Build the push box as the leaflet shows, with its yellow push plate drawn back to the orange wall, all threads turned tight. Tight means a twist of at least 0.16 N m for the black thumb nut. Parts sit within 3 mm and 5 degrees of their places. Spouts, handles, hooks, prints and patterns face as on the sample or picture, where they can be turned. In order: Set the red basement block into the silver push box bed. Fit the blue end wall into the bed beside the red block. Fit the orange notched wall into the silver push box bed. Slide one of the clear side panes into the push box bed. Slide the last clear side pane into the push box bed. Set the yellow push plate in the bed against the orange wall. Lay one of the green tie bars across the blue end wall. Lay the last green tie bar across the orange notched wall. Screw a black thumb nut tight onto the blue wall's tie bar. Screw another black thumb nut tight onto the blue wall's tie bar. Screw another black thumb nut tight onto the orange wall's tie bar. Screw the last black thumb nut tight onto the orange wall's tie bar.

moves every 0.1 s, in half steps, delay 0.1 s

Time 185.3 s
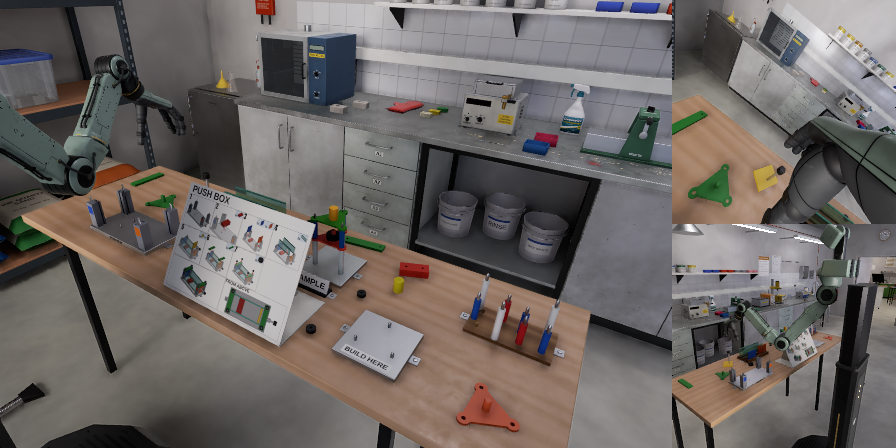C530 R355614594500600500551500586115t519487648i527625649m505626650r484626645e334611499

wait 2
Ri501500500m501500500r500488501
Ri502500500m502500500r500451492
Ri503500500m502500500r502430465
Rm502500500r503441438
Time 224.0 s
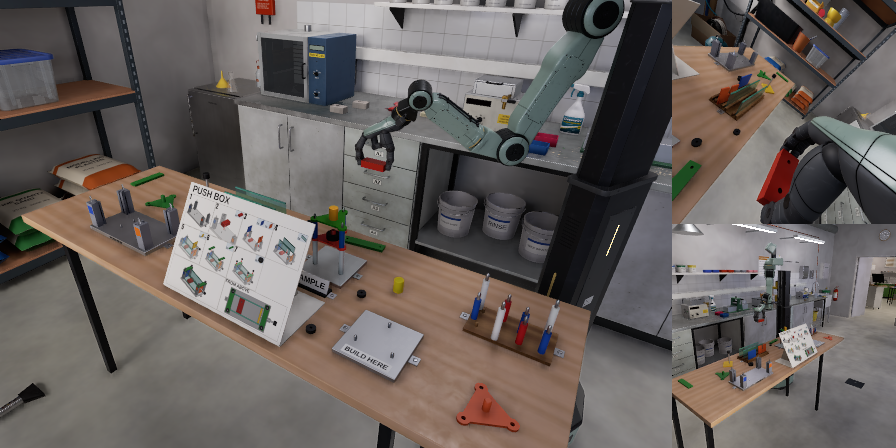C530 R532628581500600500414500551078t520508649i530606650m508605650r486551568e634611580

B565502533
R500500500 B564502533
B563502532
B562502531
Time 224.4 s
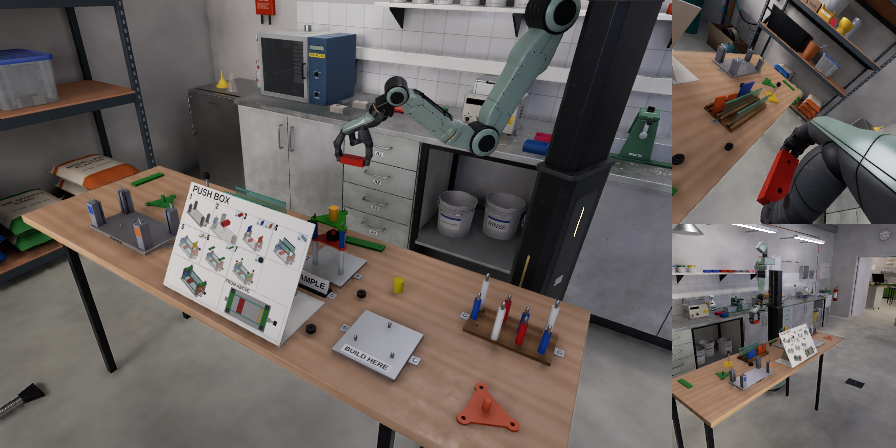C530 R515629589501600500409500542078t520508649i530606650m508605650r486551568e616611599

B560502531
B558502530
B556502528
B553502526
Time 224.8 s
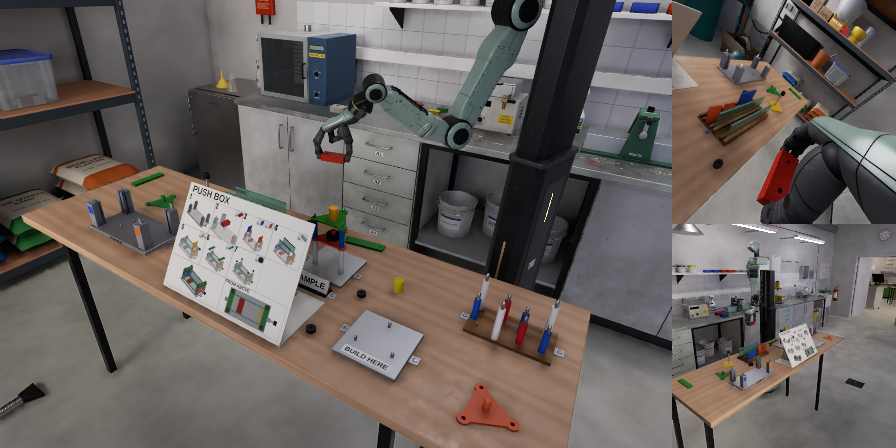C530 R500629594501600500406500534078t520508649i530606650m508605650r486551568e603611610

B550501524
B546501522
B542501522
B538501520
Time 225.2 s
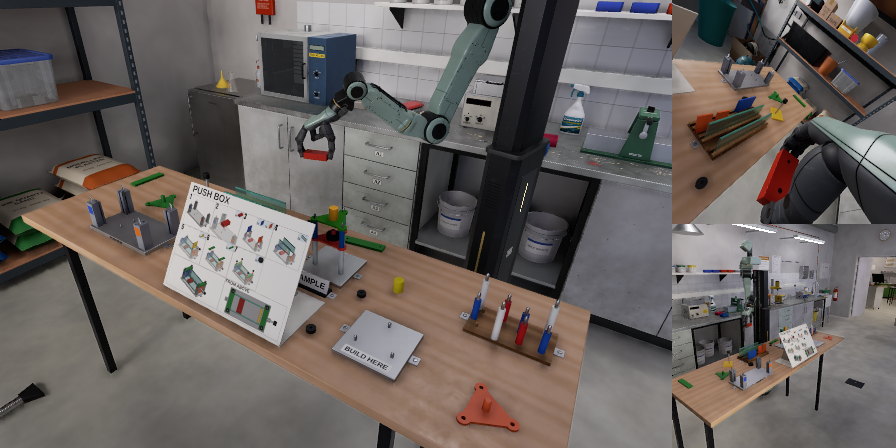C530 R484629598501600500403500525078t520508649i531605650m508605650r486551568e584611625

B534501517
R502498500 B529501514
B524501512
B519501509
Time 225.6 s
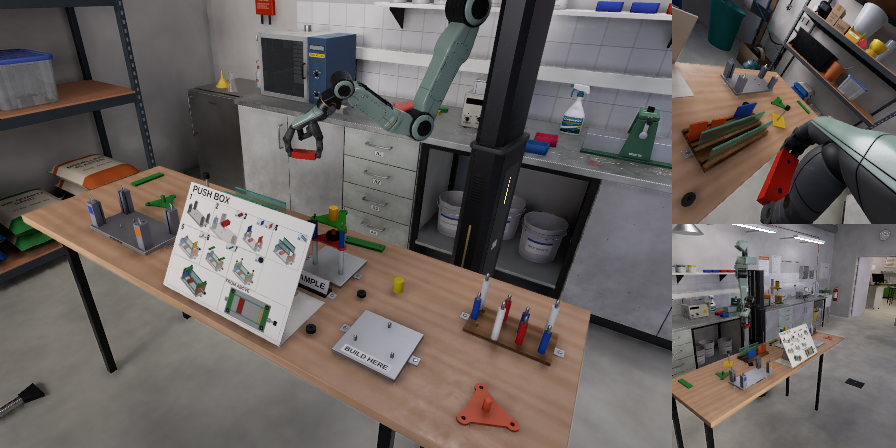C530 R475629600501600500402500520078t520508649i530606650m508605650r486551568e574611631

B514501507
B509500504
B504500503
B503500504
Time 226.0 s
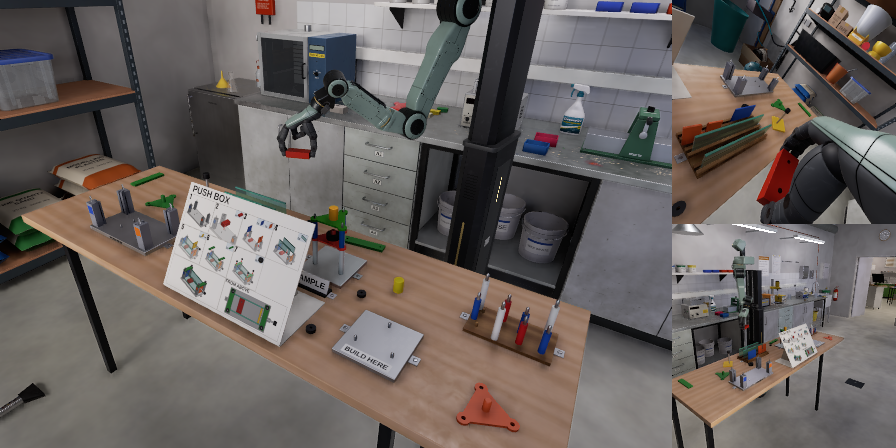C530 R471629601501600500402500519078t520508649i530606650m508605650r486551568e570611633

B506501507
R500500500 B512501511
B517501513
Rt499520499i500490500m499489499 B522501515
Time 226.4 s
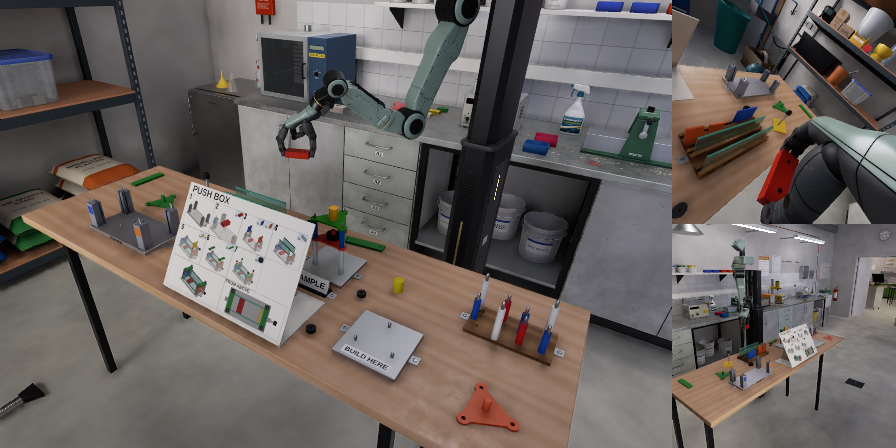C530 R470628599500600501401500516078t520508649i530605650m508605650r486551568e567611635

B527501518
B532501521
B537501525
R498500500 B541501529
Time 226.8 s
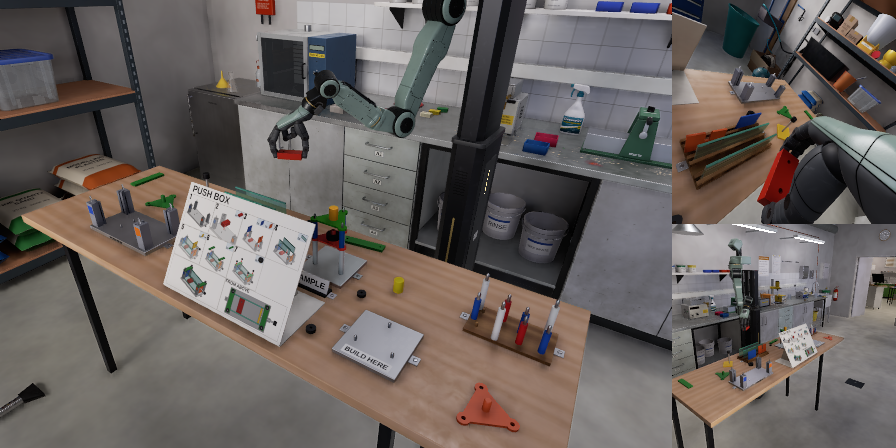C530 R464628597500600501400500510078t519508649i531605650m508605650r486551568e559611638

B545501532
R498500500 B548502535
Rt502520499 B552502539
B554502540
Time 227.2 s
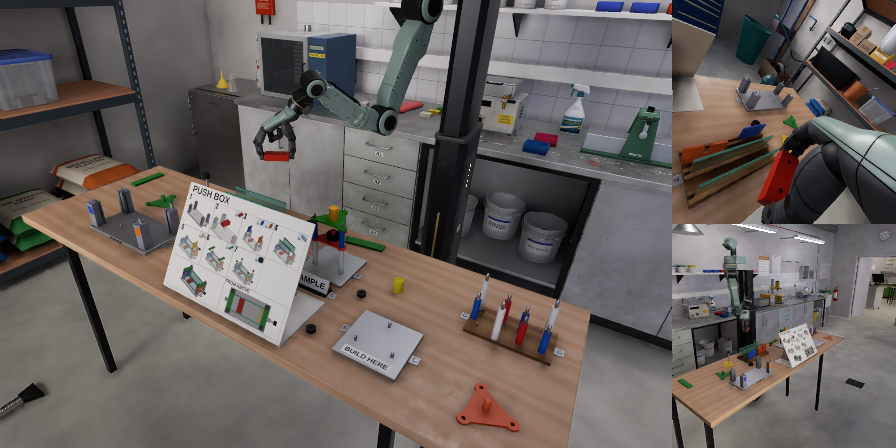C530 R451628591500600501400500498078t519508649i531605650m508605650r486551568e538611644

B557502542
B560502545
B562502546
B563503548
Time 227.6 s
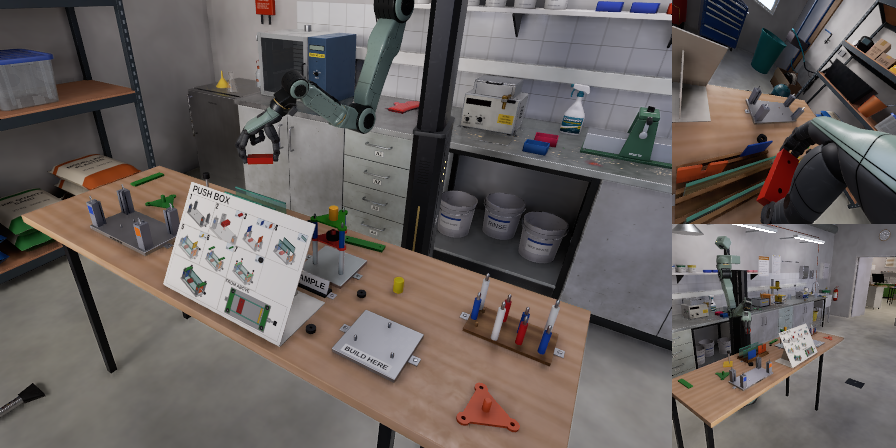C530 R437628583500600501401500484078t520508649i531605650m508605650r486551568e516611647

R500500498 B563503550
B564503549
B564503548
B564503548
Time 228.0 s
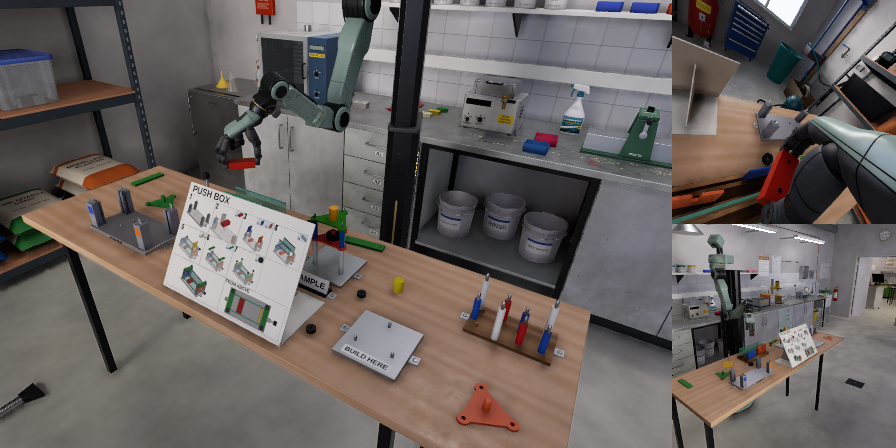C530 R424628571500600501405500469078t520508649i531605650m508605650r486551568e492611647

B563503548
B562503547
B560503546
B558503544
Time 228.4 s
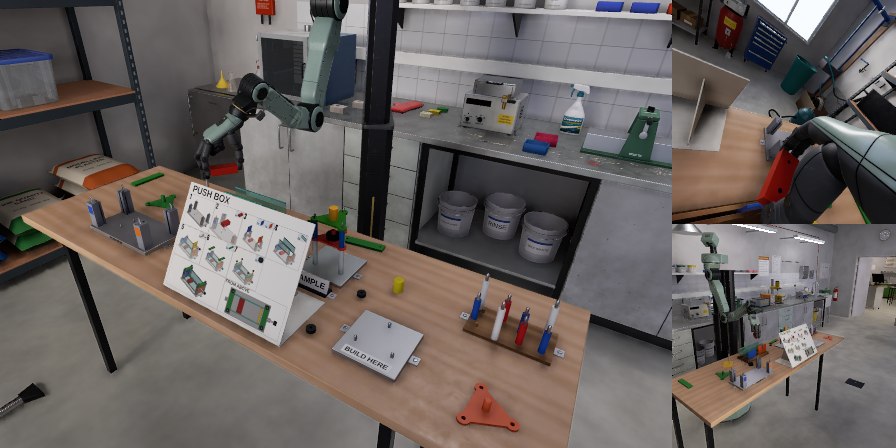C530 R413629558500600501411500455078t520508649i531605650m508605650r486551568e469611643

B556503542
B553502538
B550502535
B546502534
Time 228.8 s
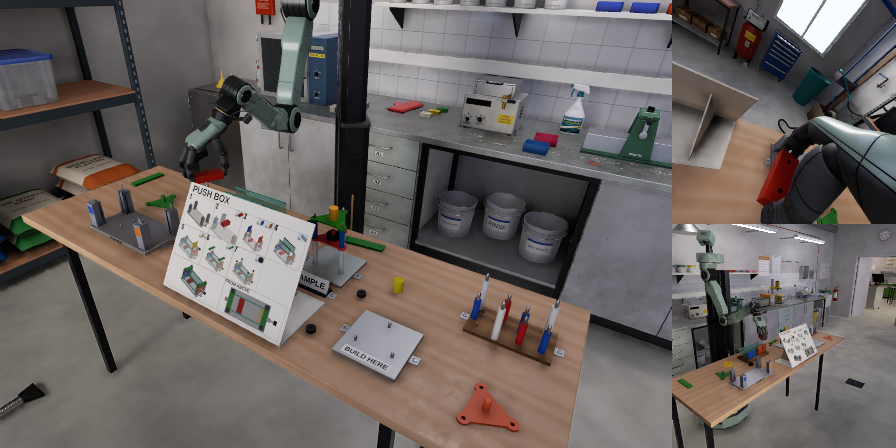C530 R406629547500600501417500444078t520508649i531605650m508605650r486551568e454611639

B542502531
B538501526
B534501522
R500498502 B529501520
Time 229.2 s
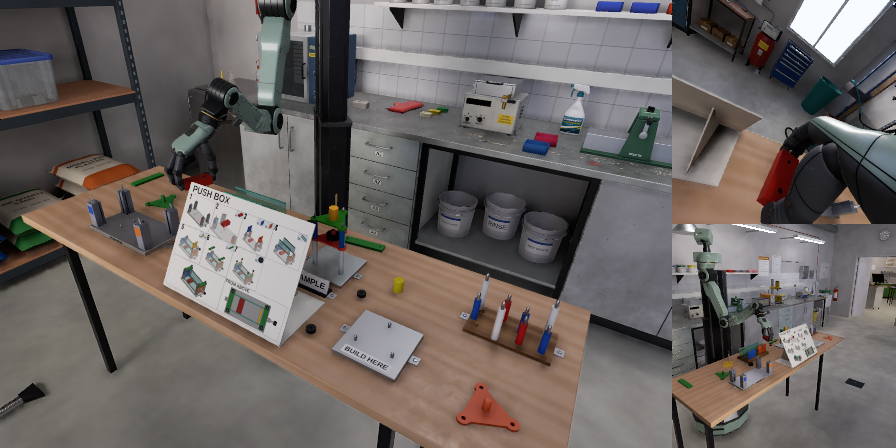C530 R401629535500600501424500435078t520508649i531605650m508605650r486551568e436611631

B524501517
R500498502 B519500512
B514500508
B508500506
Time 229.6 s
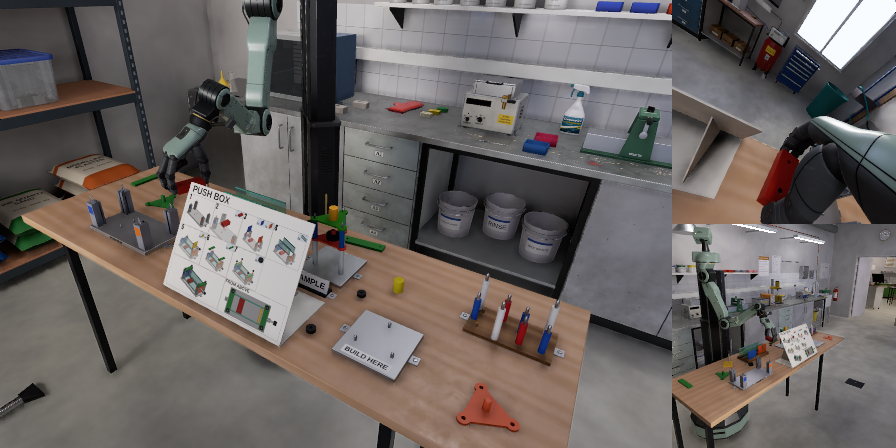C530 R397629529500600501427500432078t520508649i531605650m508605650r486551568e429611628

B503500504
hold
hold
hold
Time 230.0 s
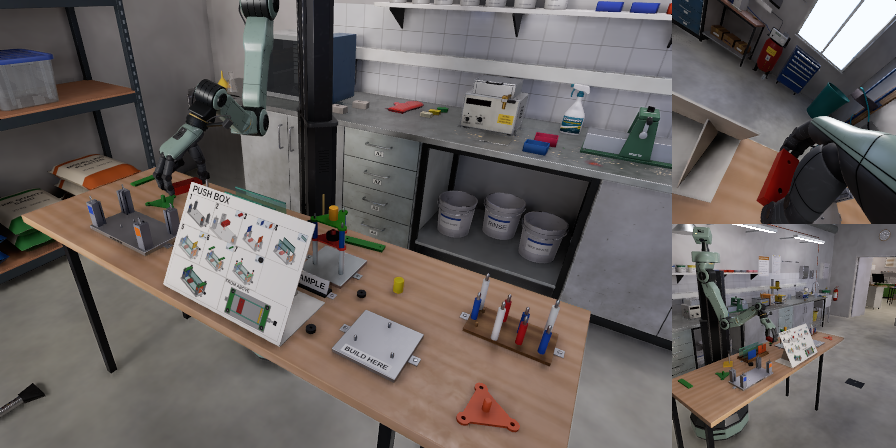C530 R397628529500600501428500431078t520508649i531605650m508605650r486551568e429611628

hold
hold
hold
hold
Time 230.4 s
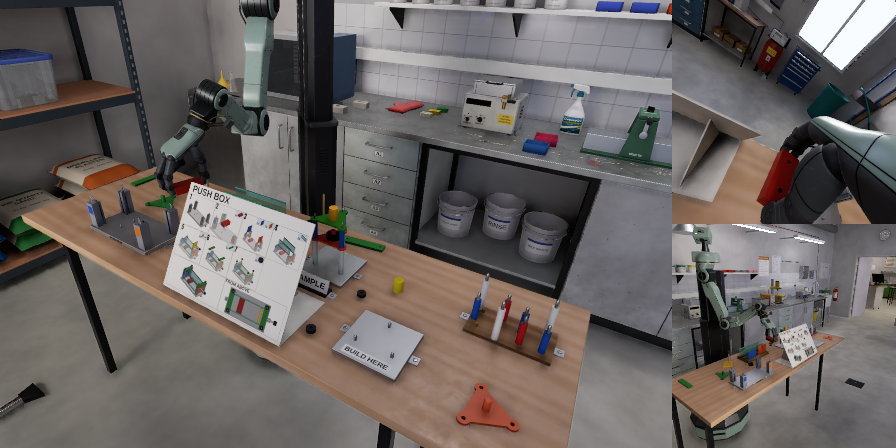C530 R398628529500600501428500431078t520508649i531605650m508605650r486551568e429611628

hold
hold
hold
R484506508500498500500
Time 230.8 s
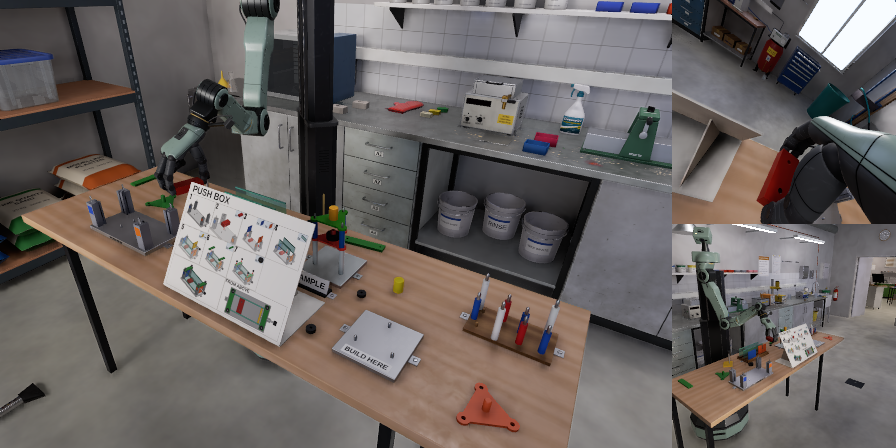C530 R398628529500600501428500431078t520508649i531605650m508605650r486551568e429611628

R466512516
R446520526500496500500
R428526532498494500500
R418532538500492500500
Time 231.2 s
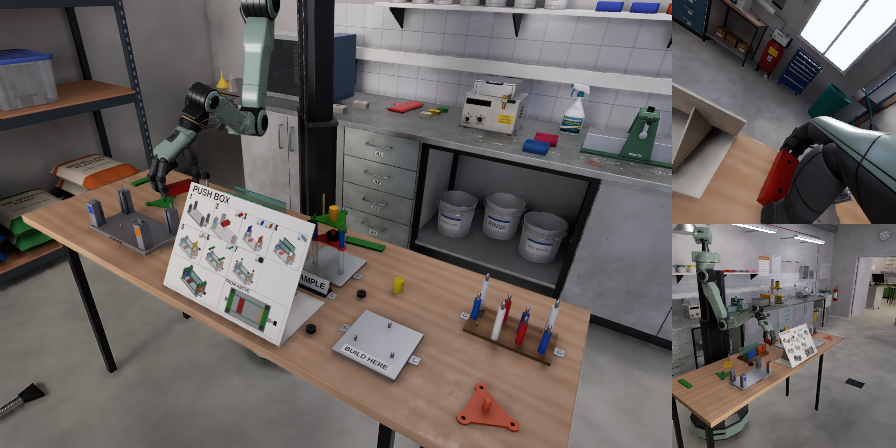C530 R386633534500600500430500428078t520508649i531605650m508605650r486551568e426613633

R416534540500492500500
R416534538498492500500
R416534538500492502500
R416532538500494502500
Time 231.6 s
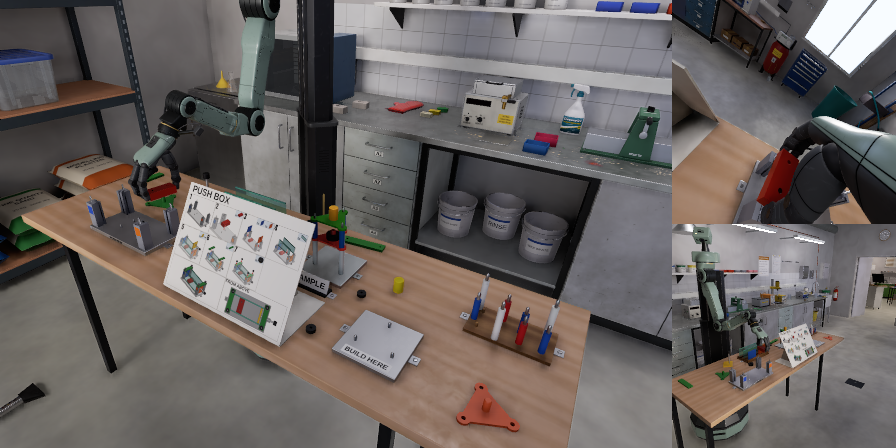C530 R370640541500600500435500424078t520508649i531605650m508605650r486551568e422614638

R416534540500494502500
R416536540500492500500
R416536538500492500500
R416536538498494502500
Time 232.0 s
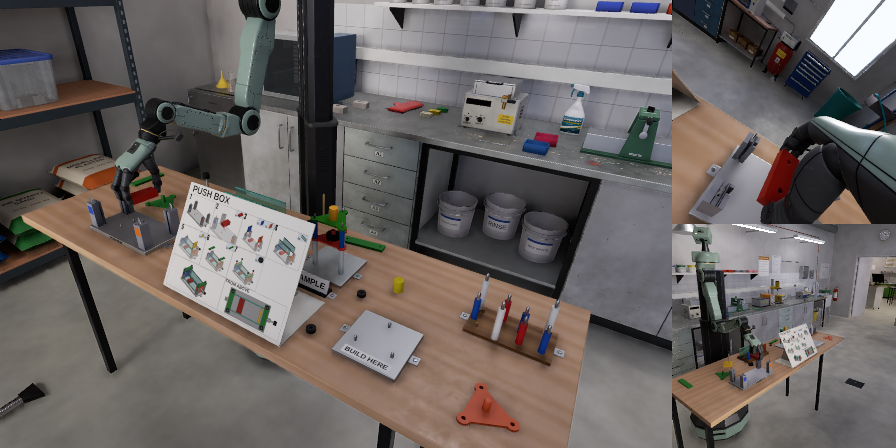C530 R349649551501600501440501420078t520508649i531605650m508605650r486551568e416614642

R418538536498494502500
R424546534500492502500
R432552532500494502500
R450558524500496502500
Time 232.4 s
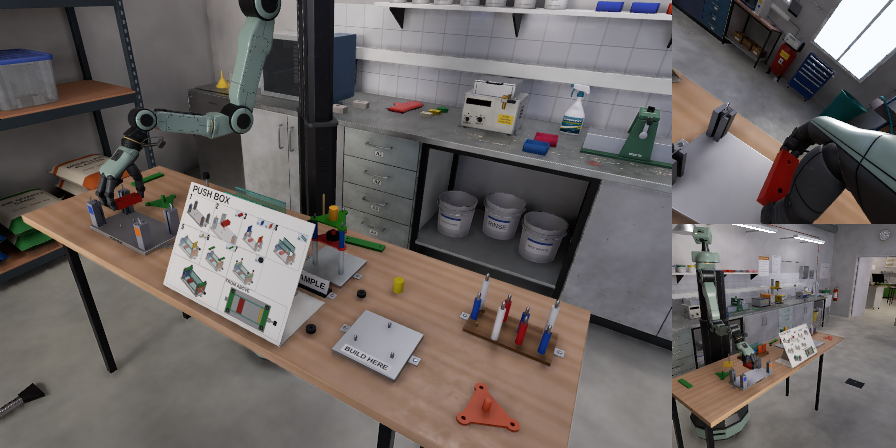C530 R333658558500600500444500417078t520508649i531605650m508605650r486551568e410613642

R468562514
R486552506500498500500
R498536502
R502518500
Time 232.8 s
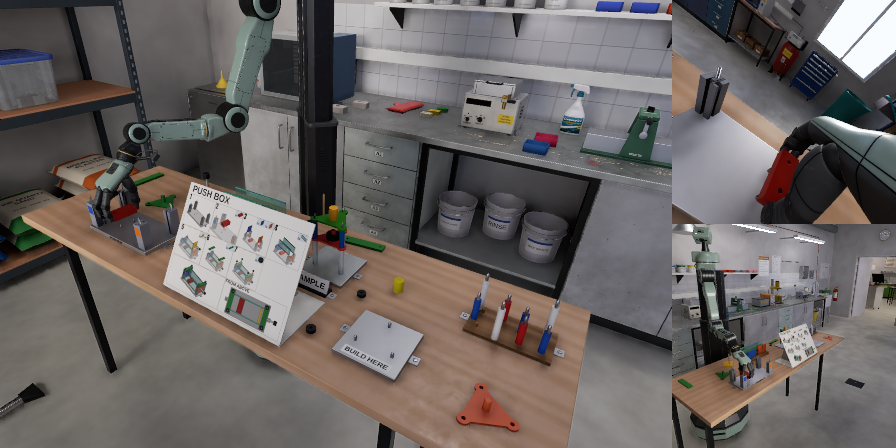C530 R327671561500600500446500416078t520508649i531605650m508605650r486551568e406611642

hold
hold
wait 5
R502500498
R506502498
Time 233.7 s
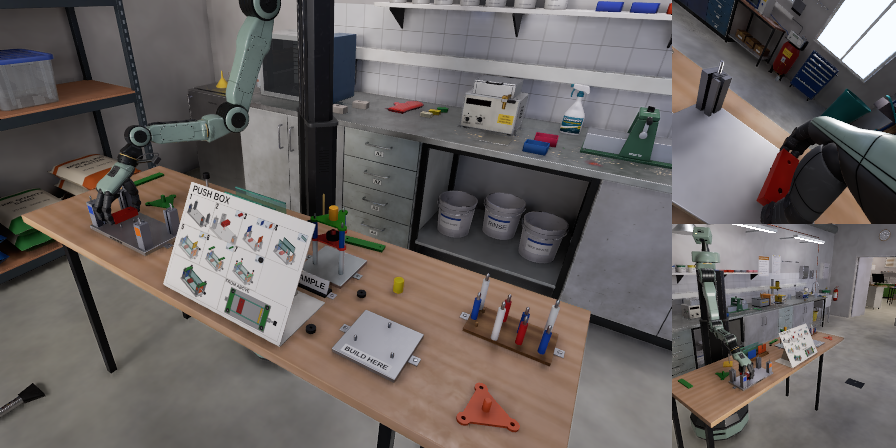C530 R327671561500600500446500416078t520508649i531605650m508605650r486551568e407612642

R508504498500498500500
R510504498i499490500m501489498
R510504498498496500500
R508504498
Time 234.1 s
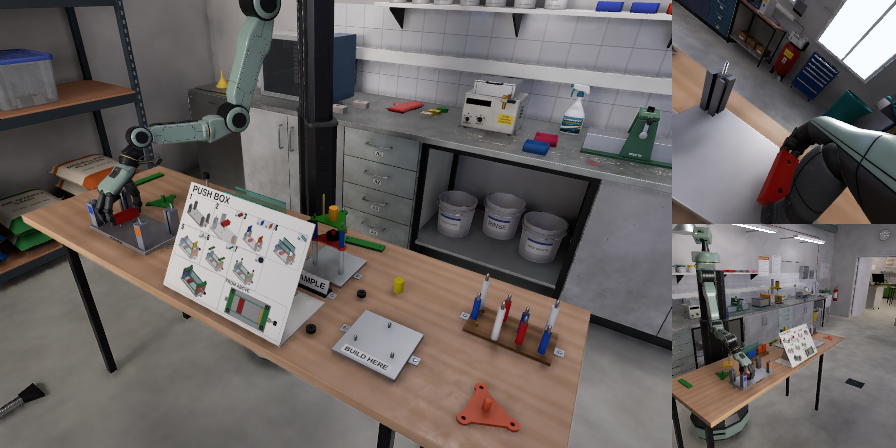C530 R329672560500600500446500416078t520508649i531605650m508605650r486551568e407612643

R504506500
R502508500
R500508500
R500508500
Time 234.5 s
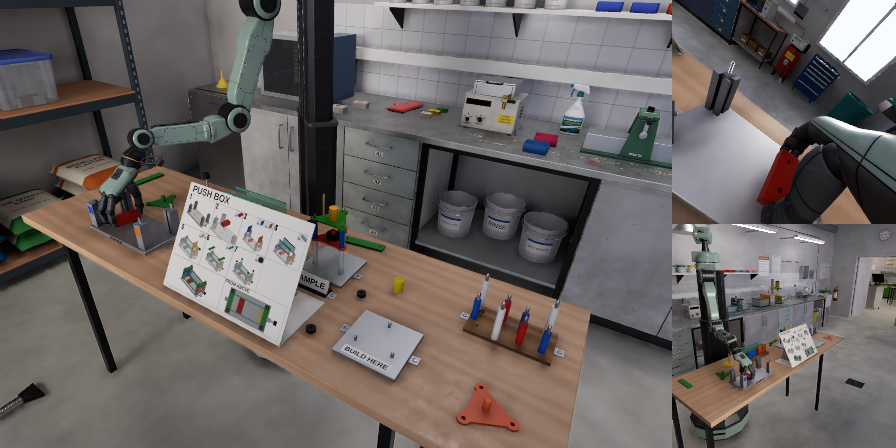C530 R330674560500600499448499415078t520508649i531605650m509605650r486551568e408612643

R500508500
R500510500
R500510500
R500508500
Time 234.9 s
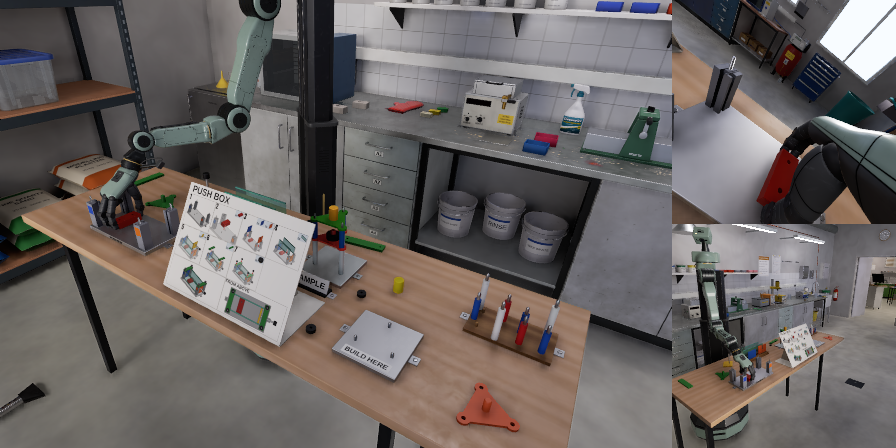C530 R330676560500600499448499415078t520508649i531605650m509605649r486551568e408612643

hold
hold
Rt501515499i499492500m500492499
R500498500t500505500i500497500m500497500
Rt500499500i500501500m500501500
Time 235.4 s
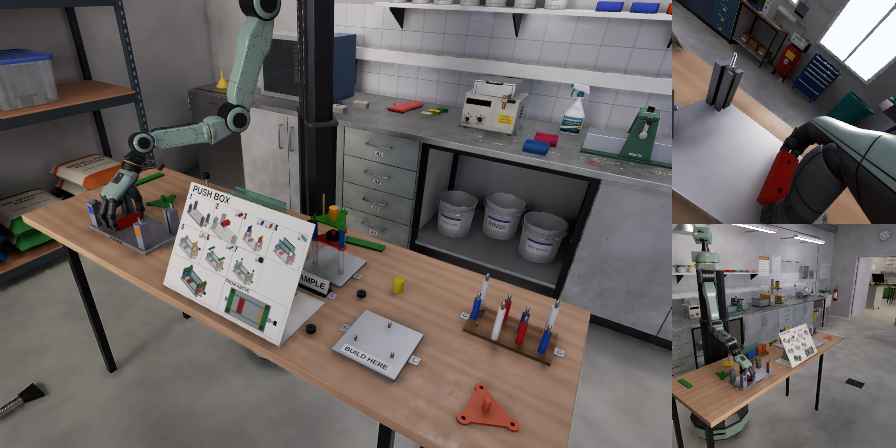C530 R330677560500600499448499415079t520507648i531605650m509605650r486551568e408612643

R500496500
Ri500501500m500501500
Rt500499500i500501500m500501500
Rt500498500i500503500m500503500
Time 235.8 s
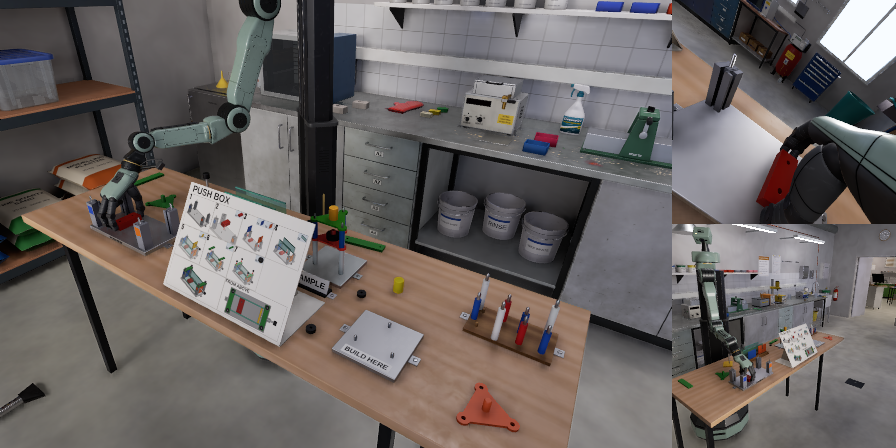C530 R330676560500600499448499415082t520506649i531607650m509607650r486551568e408612643

Rt500494500i500506500m500505500r500499503
Rt500495500i500504500r500499506
Rt500497500r500499506
R502494500m499500500r500499507
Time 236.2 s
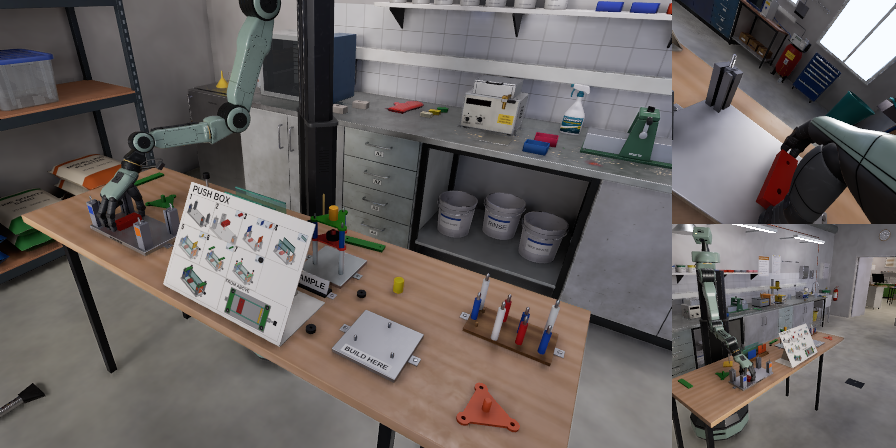C530 R330676560500600499448499415092t520500649i531612650m509612650r487550573e408612643

R502482500r500499506
R500468500t500501500r500499504
R500456500r500499502
R500456502502500498500
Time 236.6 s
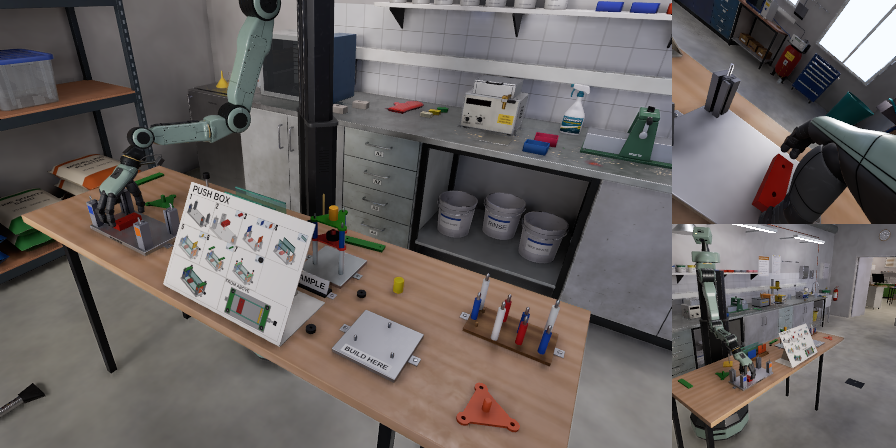C530 R330670560500600499448499415092t520501649i531612650m508611650r487549579e408612643

R500466502r500500501
R500478500
R500490500500500500500
hold
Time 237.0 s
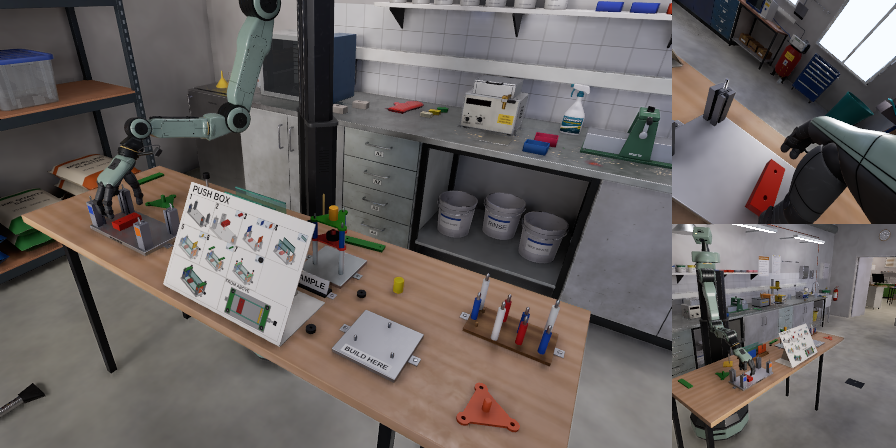C530 R330664560500600500448500415091t520501649i531612650m508611650r487549580e408612643

hold
R518494502t500502500i500499500m500498500
R542488504t500506500i500495500m500495500
R568482510t500509500i500492500m500492500
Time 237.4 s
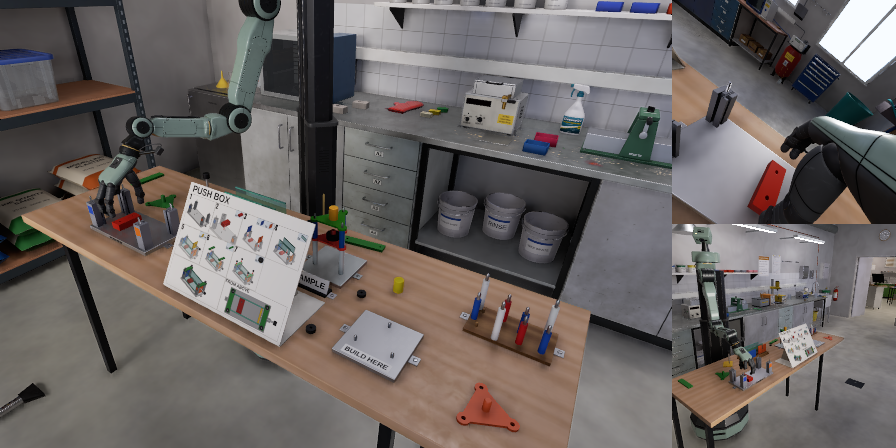C530 R334663560500600500448500415087t520503649i531610650m508609650r487549580e411613645

R586474514t500510500i500490500m500490500
R596470514t500511500i500489500m500489500
R600470514t500511500i500489500m500489500
R600470514t500510500i500489500m500489500
